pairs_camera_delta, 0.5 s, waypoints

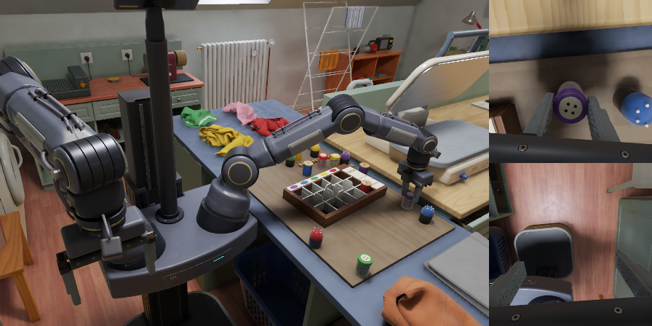R -214 193 573, -4 87 50, -84 24 -49, 110. L 586 116 1229, 9 84 54, 37 48 -80, 39. Base. Camera 1598, 4 -87 -50

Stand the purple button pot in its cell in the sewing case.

R: position x=-1 y=+0 z=+0 rotation rx=+0.1 ry=+0.0 rz=+0.0 | L: position x=-8 y=-35 z=-20 rotation rx=-0.4 ry=+0.4 rz=+0.1 grip=-7 | base forward=+0 left=+0 turn_left=+0.0
